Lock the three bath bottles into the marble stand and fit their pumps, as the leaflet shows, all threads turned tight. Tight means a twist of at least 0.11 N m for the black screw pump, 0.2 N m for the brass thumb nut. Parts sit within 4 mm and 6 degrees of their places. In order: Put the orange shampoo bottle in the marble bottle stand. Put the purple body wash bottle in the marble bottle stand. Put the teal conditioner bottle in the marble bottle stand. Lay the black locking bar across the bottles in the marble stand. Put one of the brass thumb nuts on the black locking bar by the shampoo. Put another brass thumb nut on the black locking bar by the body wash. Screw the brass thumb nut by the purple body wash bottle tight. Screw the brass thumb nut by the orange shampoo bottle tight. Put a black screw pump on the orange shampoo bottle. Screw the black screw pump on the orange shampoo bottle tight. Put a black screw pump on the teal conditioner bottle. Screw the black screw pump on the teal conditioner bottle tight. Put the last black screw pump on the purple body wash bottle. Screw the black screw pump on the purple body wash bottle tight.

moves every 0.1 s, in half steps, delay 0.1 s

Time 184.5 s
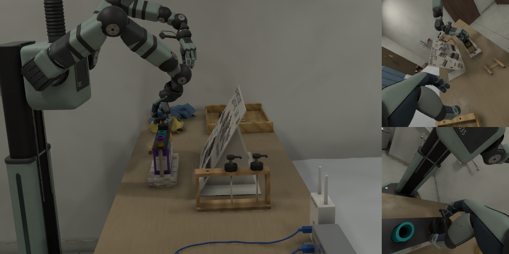C515 R471610679500600500431500572047t513510604i520569605m505569605r492534555e442520632 L495573779500600500460500592041t513488604i519434606m505434606r492466556e417508804

R497510500
hold
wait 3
Rt500502500i500498500m500498500
Rt500506500i500494500m500494500
Rt500509500i500491500m500491500
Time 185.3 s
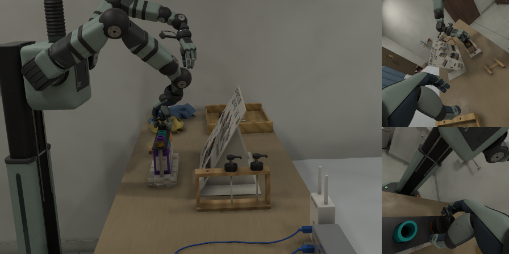C515 R471611679500600500431500573045t513510604i520568605m505568605r492534555e442520632 L495574779500600500460500592041t513488604i519434606m505434606r492466556e417508804

Rt500511500i500489500m500490500
Rt500511500i500490500m500490500
Rt500498500i500497500m500500499
Rt500507498i499497499m500496498r500500499
Rt501516496i498494498m500493497r500500497
R498500496500504500500t502523494i498491498m500490497
